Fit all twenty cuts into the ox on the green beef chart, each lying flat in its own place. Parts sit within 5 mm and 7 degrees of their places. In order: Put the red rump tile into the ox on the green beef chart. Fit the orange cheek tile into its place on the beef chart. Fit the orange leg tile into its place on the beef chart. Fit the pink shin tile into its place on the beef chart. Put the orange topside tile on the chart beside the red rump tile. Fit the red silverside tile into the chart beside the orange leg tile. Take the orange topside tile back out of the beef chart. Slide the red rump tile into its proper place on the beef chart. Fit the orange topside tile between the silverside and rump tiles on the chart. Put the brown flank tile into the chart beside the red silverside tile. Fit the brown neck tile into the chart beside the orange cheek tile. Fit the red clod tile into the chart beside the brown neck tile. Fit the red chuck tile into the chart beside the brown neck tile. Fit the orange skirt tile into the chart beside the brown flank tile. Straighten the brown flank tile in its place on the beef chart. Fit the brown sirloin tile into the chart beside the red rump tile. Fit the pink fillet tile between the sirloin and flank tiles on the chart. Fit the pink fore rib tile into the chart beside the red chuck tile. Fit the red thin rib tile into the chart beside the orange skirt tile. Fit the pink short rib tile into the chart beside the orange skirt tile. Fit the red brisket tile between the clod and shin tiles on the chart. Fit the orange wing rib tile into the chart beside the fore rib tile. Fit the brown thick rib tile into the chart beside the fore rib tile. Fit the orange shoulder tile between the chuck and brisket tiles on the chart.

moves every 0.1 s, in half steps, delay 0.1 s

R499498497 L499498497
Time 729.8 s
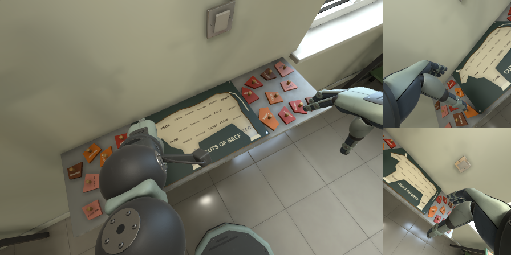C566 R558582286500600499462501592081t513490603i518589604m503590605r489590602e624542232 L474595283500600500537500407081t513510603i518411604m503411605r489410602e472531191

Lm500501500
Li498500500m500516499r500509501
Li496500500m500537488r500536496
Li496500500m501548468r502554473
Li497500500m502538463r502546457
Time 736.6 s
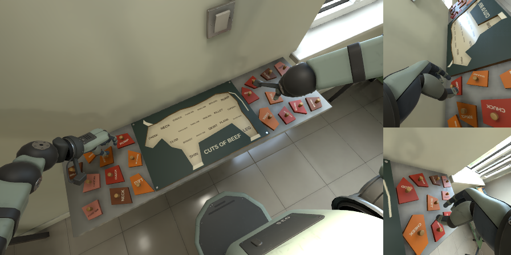C566 R568637343501600500552500585013t512521604i513557605m505537562r491534555e594542302 L425635296500600500447500415014t512479604i513442605m505463562r492466555e431554216

R498586461500540500500e412538530 L490528540500504500500
R497580453500548500500e408540524 L485538553
R498550456500542500500 L484544555500504500500
R501518469499530502500 L488542553502504501500
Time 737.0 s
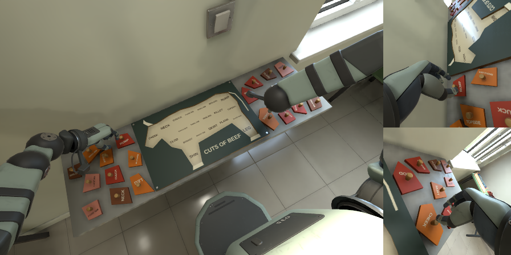C566 R567654335501600499575500567013t512521604i513557605m505537562r491534555e576551308 L422641306501600500445500416014t512479604i513442605m505463562r492466555e430562228

R505502482499516502500 L495538540
L498534526501502503500
L500526513
L500520504
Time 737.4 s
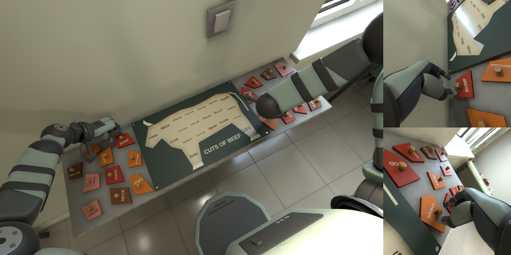C566 R567655332500600499581500559013t512521604i513557605m505537562r491534555e576551308 L420650314500600500443500418014t512479604i513442605m505463562r492466555e431570236

hold
hold
hold
L503498499
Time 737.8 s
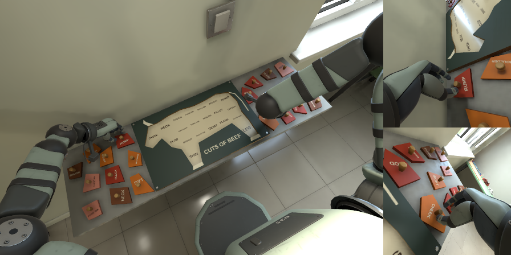C566 R567655332500600499581501559013t512521604i513557605m505537562r491534555e576551309 L420652314500600500443500418014t512479604i513442605m505463562r492466555e430570236

hold
L503500499
L504510500
L507520499498500499500t501499500i500502500
L505524498t500495500i500505500
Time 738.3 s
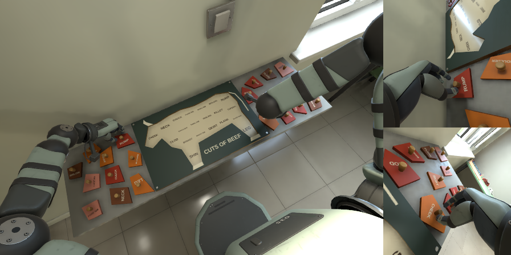C566 R567655332500600499581501559013t512521604i513557605m505537562r491534555e576551309 L420654314500600500443500418014t512479604i513443605m505463562r492466555e430572237

L503520499i500505500
L503512499t500496500i500506500
Lt500496500i500506500
Li500506500
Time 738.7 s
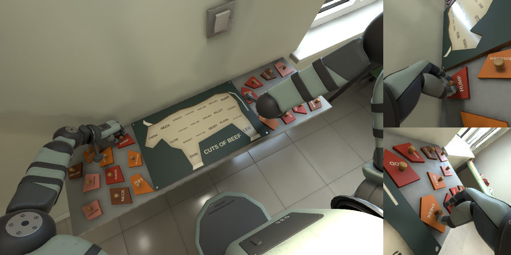C566 R567655332500600498581501559013t512521604i513557605m505537562r491534555e576551309 L421657315500600499443500418006t512475604i513448606m505463562r492466555e430574238

L502498496t500497500i501506500
Lt500499500i500503499
L501496498m500500499r500500499
L503476499m500500498r500500498
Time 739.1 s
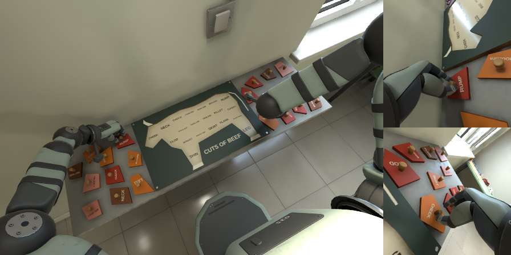C566 R567655332500600498581501559013t512521604i513557605m505537562r491534555e576551308 L421657314500600499443500418004t512474605i513451606m505463562r492466555e430574238

L506454501
L518446505500502500500t500497499m500500498
L531454510
L549466519500502500500
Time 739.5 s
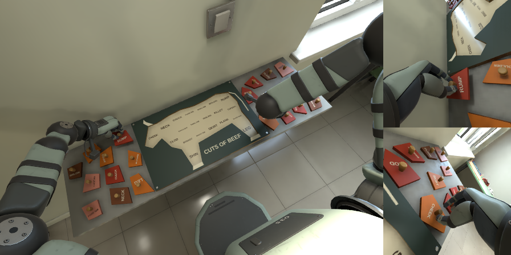C566 R567655332500600499581500559013t512521604i513557605m505537562r491534555e576551309 L422649315500600499443500418004t512474605i513451606m505463560r492466554e431569237

L567478527500502500500
L586488534
L597496540500502500500
L600498542502504501500
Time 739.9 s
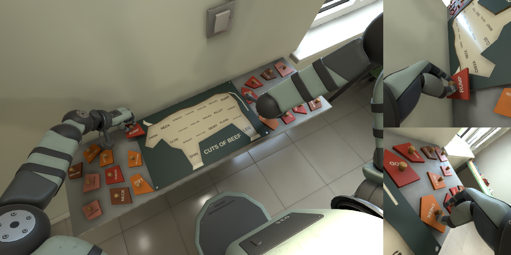C566 R567655332500600498581501559013t512521604i513557605m505537562r491534555e576551309 L440645323500600499441500419004t512474604i513451606m505463560r492466554e437563242

L599500539
L599498539500502500500e531502539
L599498539
L598498541500502500500
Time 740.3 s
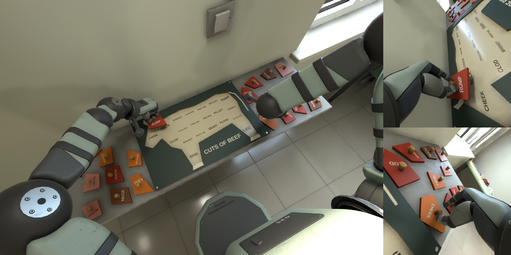C566 R567655332500600498581501559013t512521604i513557605m505537562r491534555e576551308 L460645331500600499440499420004t512474604i513451606m505463560r492466554e444562250

L598500541t501498499
L600498542502502501500
L599498539503504499500
L599498539
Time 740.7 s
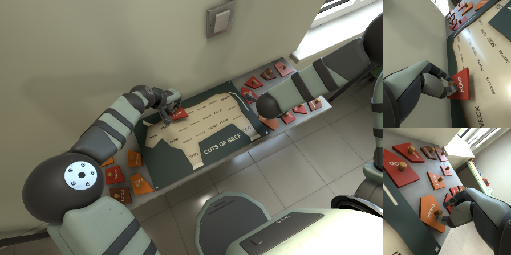C566 R567655332500600498581501559013t512521604i513557605m505537562r491534555e576551308 L481646340500600500438500421004t513474604i513451606m505463560r492466554e455563259

L597498540500502500500
L598500538
L599498539502502501500
L597498540502502501500
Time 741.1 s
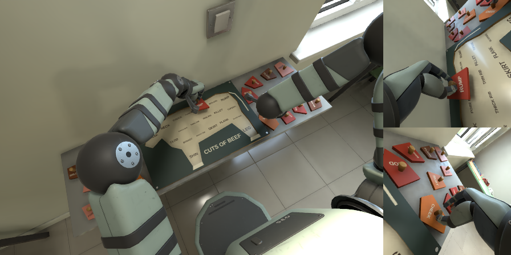C566 R567655332500600498581501559013t512521604i513557605m505537562r491534555e576551308 L502646349500600499437499422004t513474604i513451606m505463560r492466554e468566268

L595498539500504500500
L586502534
L575504528
L555512520503502499500
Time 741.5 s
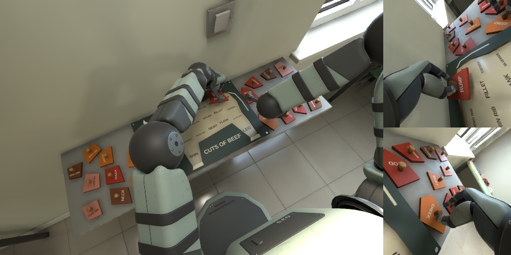C566 R568655332500600498581501559013t512521604i513557605m505537562r491534555e576551308 L520646356500600499436499423004t513474604i513451606m505463560r492466554e483573274

L536518512
L516520504
L505518498
L499512497
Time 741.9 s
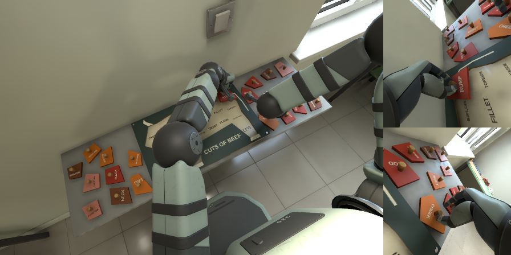C566 R568655332500600498581501559013t512521604i513557605m505537562r491534555e576551308 L526651359500600500435500424004t513474604i513451606m505463560r492466554e488578276

L500504496
hold
hold
hold
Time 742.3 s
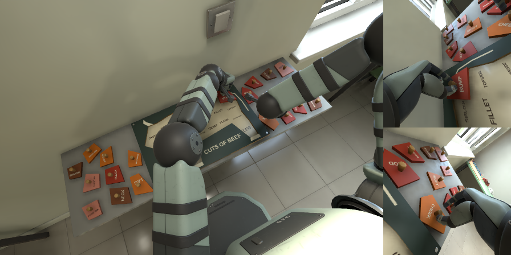C566 R568655332500600498581501559013t512521604i513557605m505537562r491534555e576551308 L526651359500600500435500424004t513474604i513451606m505463560r492466554e488579276

hold
hold
L497496494
hold
hold
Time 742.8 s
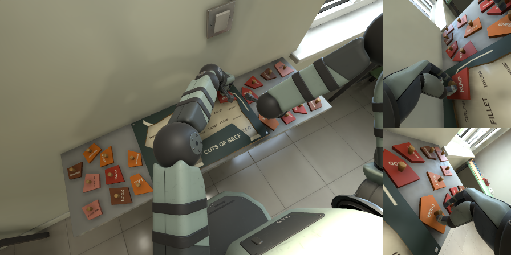C566 R568655332500600498581501559013t512521604i513557605m505537562r491534555e576551309 L526651358500600500435500424004t513474604i513451606m505463560r492466554e487578276

hold
R500508496 L501502498497498496500
R501518494502500501500t500501500i500499500 L503506499496496491500
R500522496t500505500i500496500 L503508499
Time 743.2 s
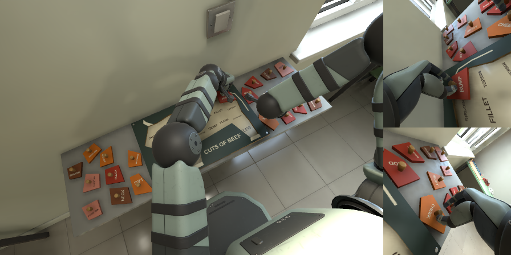C566 R568657331500600498581501559013t512521604i513557605m505537562r491534555e575553309 L526652358502600499436500423004t513474604i513451606m505463560r492466554e487580276

R499518497 L501506498
Ri500496500 L500506496
Rt500504500i500496500 L500508496
Ri500496500 L499508497
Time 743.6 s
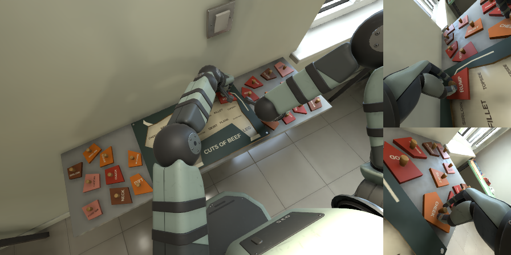C566 R568660331500600499581501559008t512525604i513554605m505537562r491534555e574554310 L526653359504600498437501422004t513474604i513451606m505463560r492466554e487581276

R501500498t500504500i500496500 L499508497t500499500
Rt500504500i500496500 L500506500i500501500
Rt500499500i500495500 L500506500t500501500i500499500
R499500497t500502499i500498499
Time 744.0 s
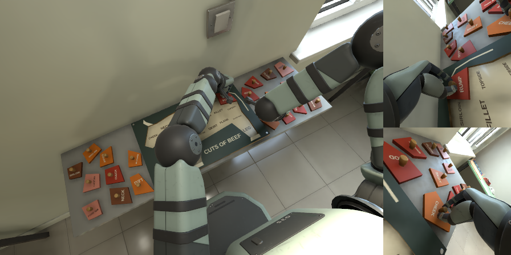C566 R568660331500600499581501559003t512528605i513551606m505537562r491534555e574554310 L526655359504600498437501423005t513474604i513451606m505463560r492466554e488584277

Rm500500499r500500499 Lt500501500i500499500
Rt501504499m500500498r500500498 Lt500501500i500498500
Rt501503500 Lt500503500i499496500
Rm500500498 Lt500505500i499493500m500500501r500500501
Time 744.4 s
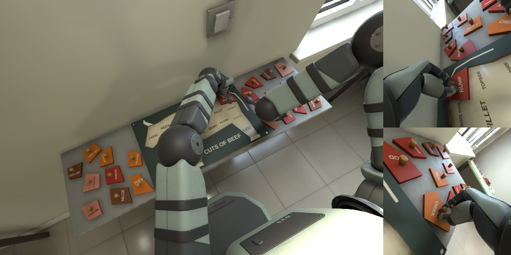C566 R568660331500600499581501559004t512527604i513550605m505537561r491534554e574554310 L526656359504600498437501423006t513475604i513450606m505463560r492466554e488584277

Li499493500
Li500495500m500500502
L499496497t500500501r500500501
L499482497
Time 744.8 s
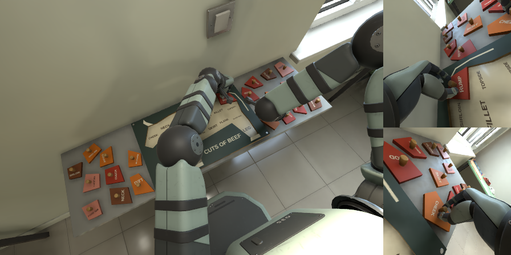C566 R568660331500600499581501559003t512528605i513551605m505537560r491534554e574554310 L526656359504600498437501423014t512480604i513443606m505463561r492466554e488584277

L500466496t500499500
L497462494500494500500
L491468486498486499500
L481478476500474500500
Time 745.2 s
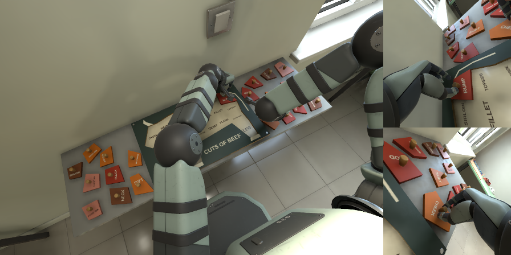C566 R568660331500600499581501559003t512528605i513551605m505537560r491534554e574554310 L526650359504600498439501421014t513479604i513442606m505463562r492466555e487578275

L469486464500464500500e456454481
L454494446500454500500e446448474
L441496432500448500500
L430498422499446502500
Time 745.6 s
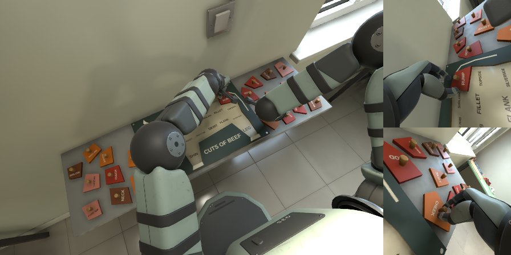C566 R568660331500600499581501559003t512528605i513551605m505537560r491534554e574554310 L518647351504600499464501407014t513479604i513442606m505463562r492466555e476566270

R499496497 L428500417499446502500
R499476497500498500500 L428500414499446502500
R495456497500492500500 L426500413499446502500
R485448494500480500500 L424500412499446502500
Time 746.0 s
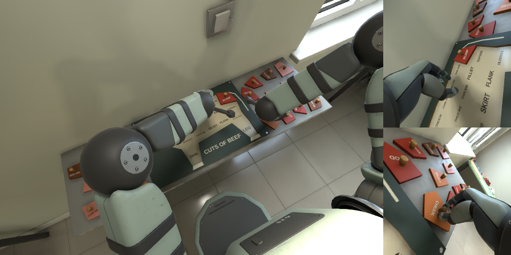C566 R567657332500600499580501560003t513528605i513551605m505537560r491534554e576551308 L503647334504600501502501400014t513479604i513442606m505463562r492466555e468556262

R471454491501466498500 L426500413497444501500
R448466491501452498500 L425500415497444501500
R426478490500442500500 L425500415499444502500e484482478
R407488487500436500500 L425500415499444502500
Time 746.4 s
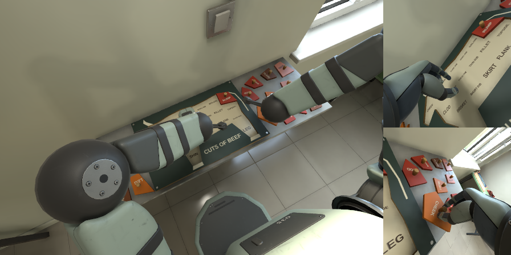C566 R562649330500600499565500576003t513528605i513551605m505537560r491534554e576546304 L489647319502600501536500407014t513479604i513442606m505463562r492466555e465551257

R395496485500434500500 L427500416497444501500
R389498484500434500500e468506497 L427500416497444501500
R391498483499436502500 L427500416499446502500
R393500484499436502500 L427500416499444502500
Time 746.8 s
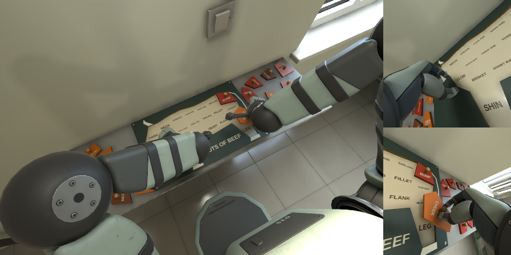C566 R537648327501600499517501598003t513528605i513551605m505537560r491534554e568545301 L471647299501600501573500432014t513479604i513442606m505463562r492466555e462547252

R393500484500436500500 L427500416500444500500
R390498485500436500500 L427498416498444499500
R390498485499436502500 L427500416497446501500e465500472
R393498484499436502500 L434502424499446502500
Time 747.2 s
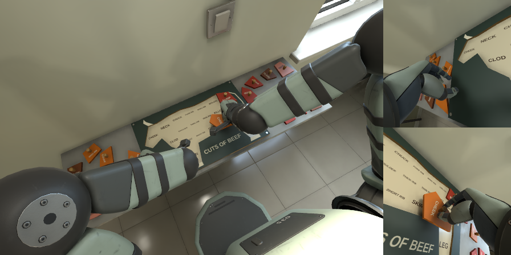C566 R514648324501600499471502596003t513528605i513551605m505537560r491534554e563547301 L455647282501600501594500466014t513479604i513442606m505463562r492466555e456545246

R393500484502434501500 L446504435499446502500e484500487
R393500484502434501500 L460510452498454499500e503498499
R395498485499434502500 L474516468498464499500
R394498487499434502500 L486516484499478502500
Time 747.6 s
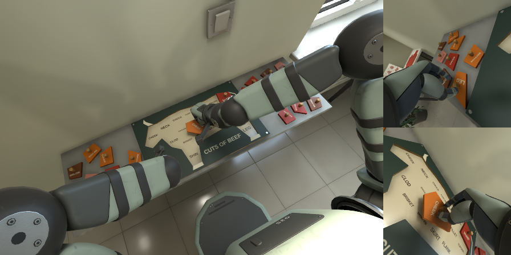C566 R491648321500600499431501572003t513528605i513551605m505537560r491534554e559552303 L444649270500600500600500501014t513479604i513442606m505463562r492466555e454545244

R392500486500434500500t499502499r500500499 L497516494499488502500
R393500484500436500500 L501510498
R396498483500436500500
R406500485501436503500
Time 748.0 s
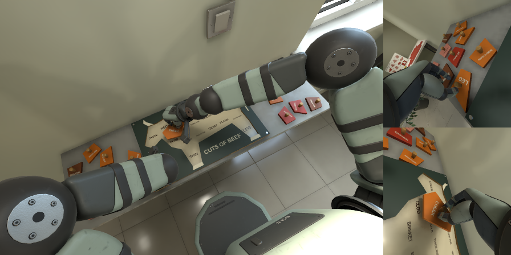C566 R468648319501600499406501533003t512528605i513551605m505537560r491534553e549561303 L443652269500600500600500509014t513479604i513442606m505463562r492466555e455547247

R419504487501436503500
R441514492501444503500
R461520493500458500500
R481524497500474500500
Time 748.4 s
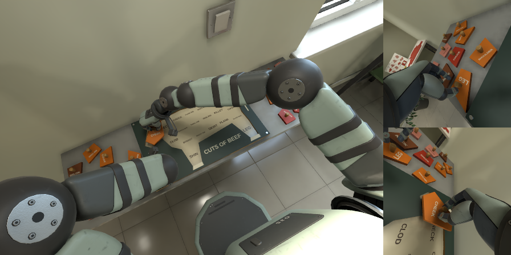C566 R453650316500600499400500495003t512528604i513551605m505537560r491534553e541571301 L443652269500600500600500509014t513479604i513442606m505463562r492466555e455547247

R495522497501486503500
R503512499
hold
R503498499
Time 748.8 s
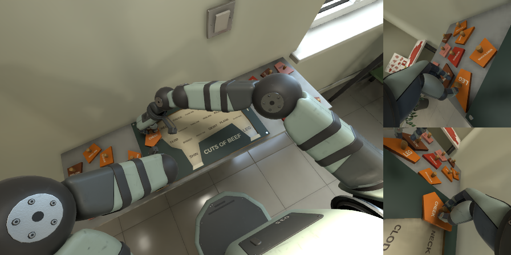C566 R450654316499600499402499482003t512528604i513551605m505537560r491534553e537577301 L443652269500600500600500509014t513479604i513442606m505463562r492466555e455547247

hold
hold
hold
L504500500
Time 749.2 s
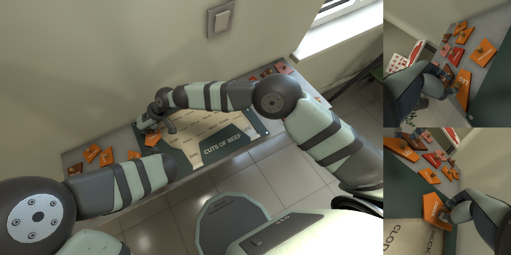C566 R450654316499600499402499482003t512528604i513551605m505537560r491534553e537578301 L443652269500600500600500509014t513479604i513442606m505463562r492466555e455547247

R504498500 L506500501
hold
L504498500
Rt501502500
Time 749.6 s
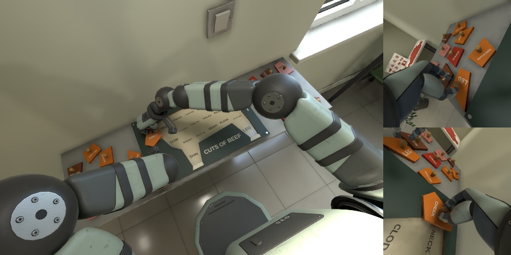C566 R450654316499600499402499482003t512528604i513551605m505537560r491534553e537578301 L443652269500600500600500509014t513479604i513442606m505463562r492466555e455548247

hold
R503498499496502498500 L503502499
R502498501488506493500 L501510498
R500500500482510491500 L500520500501500498500t500498500i500503500
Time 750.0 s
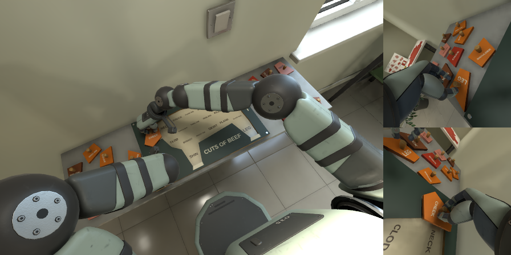C566 R450654316500600497401500483003t512528605i513551605m505537560r491534553e537578301 L443653269500600500600500509014t513479604i513442606m505463562r492466555e455548247

R500502500 L500522500t500496500i500506500
R501502498 L501518498t500496500
R503504499 L503508499t500496500i500506500
R504506497 Lt500496500i501506500
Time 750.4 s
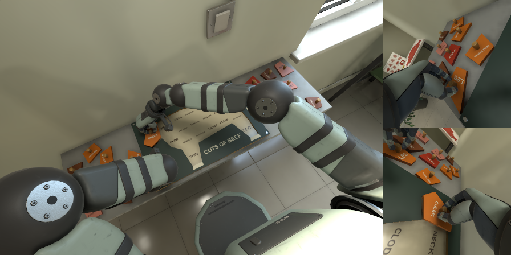C566 R450655317504599490401503487003t512528605i513551605m505537560r491534553e536582300 L443657269501600500600499509007t513475604i513448606m505463562r492466555e454551250

R504508497 Lt500496500i501506500
R504508497 Lt500496500i501507500
R504506497 Lt500498500i500504499
R504504497 Lt500499499i500503498m500500499r500500499
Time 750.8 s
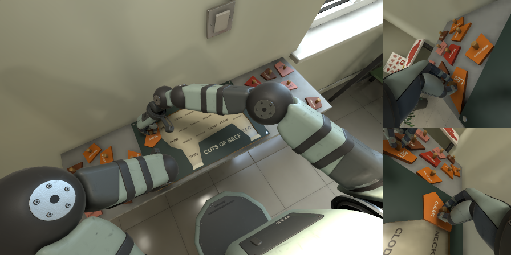C566 R450657316504599490401503487003t512528605i513551605m505537560r491534553e535583300 L443657269501600500600499509004t513474605i513451607m505463562r492466555e454551250

L504500497
Lm500500498r500500498
hold
hold
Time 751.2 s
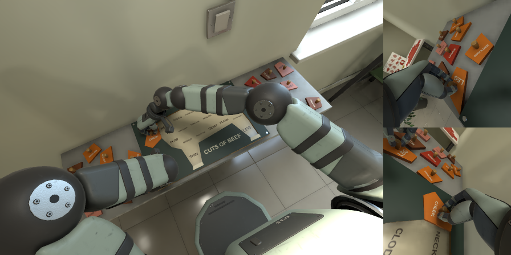C566 R450658316504599490401503487003t512528605i513551605m505537560r491534553e535583300 L443657269501600500600499509005t513475604i513452605m505463560r492466553e454551250

Ri500499500
R503498499t500501500
Rt500499500i500501500
hold
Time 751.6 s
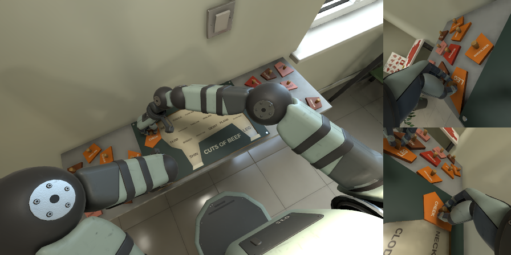C566 R450658316504599490401503487005t512527605i513552605m505537560r491534553e535583300 L443657269501600500600499509005t513475604i513452605m505463560r492466553e454551250

Rt500498500i500501500
Ri500502500
Rt500496500i500504500
Rt500494500i499506500m500500501r500500501
Ri499504500m500500502r500500502
Rt501497500
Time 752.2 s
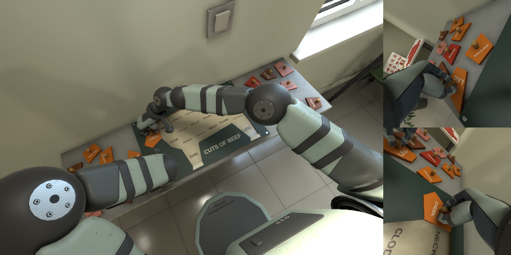C566 R450658316504599490401503487011t512522605i513556605m505537560r491534553e535583300 L443657269501600500600499509005t513475604i513452605m505463560r492466553e454551250

Ri500501500r500500502
Rm500500501
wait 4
R504496497 L503492499
R504494497 L504470500500504500500
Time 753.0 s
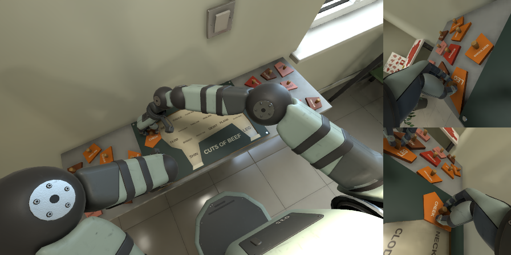C566 R450658316504599490401503487014t513521605i513558605m506537562r491534555e535583300 L443657269501600500600499509005t513475604i513452605m505463560r492466553e454551250

R505488498 L508452502500510500500
R505478498 L516448504502522501500
R504468497 L528456510499536502500
R504468497 L543470521499550502500
